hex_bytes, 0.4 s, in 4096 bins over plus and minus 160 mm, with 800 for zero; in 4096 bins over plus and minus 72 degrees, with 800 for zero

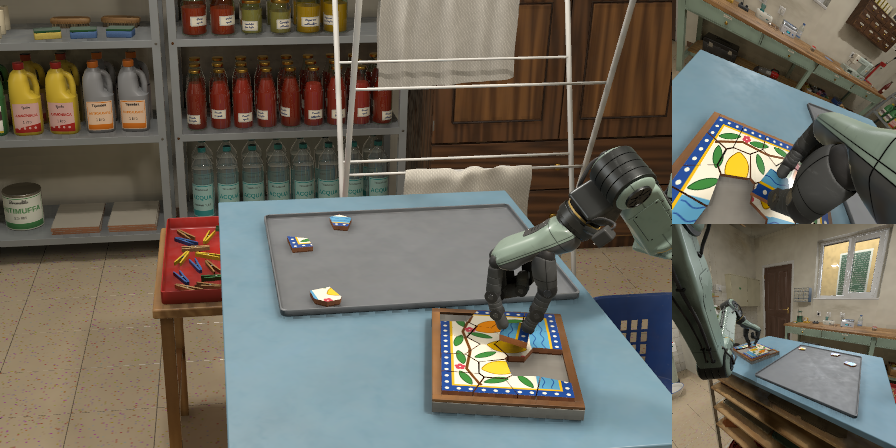R 270 679 1237, -3 100 -8, -94 -1 33, 8, tips 20 37 149, 22 74 150, 8 54 76, -13 51 67. Base. Camera 758, 0 39 92, 100 -1 0

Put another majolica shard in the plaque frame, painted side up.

99F56289F81F7FB6D1FFF800800800800800800800800800800800800800800800
